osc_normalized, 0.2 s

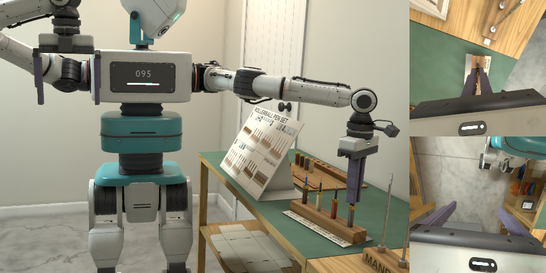R 349 -200 351, 0 0 -100, 0 100 0, 128. L 532 530 120, 1 0 -100, 52 -85 0, 11. Base. Camera 1437 -66 486, -96 20 -21, 20 98 3

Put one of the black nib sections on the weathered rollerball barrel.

[0.000, 0.000, 0.000, 0.000, 0.000, 0.000, -1.00, 0.000, 0.000, 0.000, 0.001, 0.000, -0.623, 1.00, 0.000, 0.000, 0.000]
